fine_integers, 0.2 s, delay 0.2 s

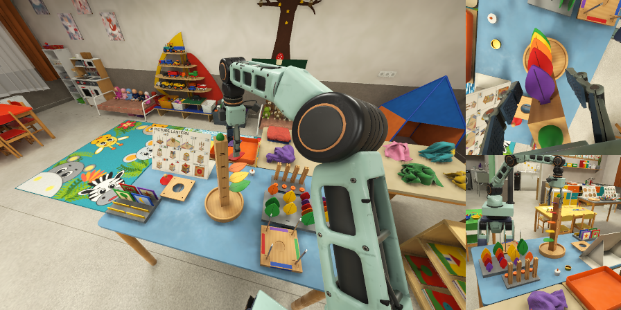R 429 448 411, 0 0 -100, -66 -75 0, 78. Base. Camera -8 179 794, 65 40 -64, 52 -85 0
42947,44765,41084,-29331,11162,-2,7782,0,0,0

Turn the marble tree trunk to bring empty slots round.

40876,47093,39938,-29239,11141,170,7782,-1,7,2
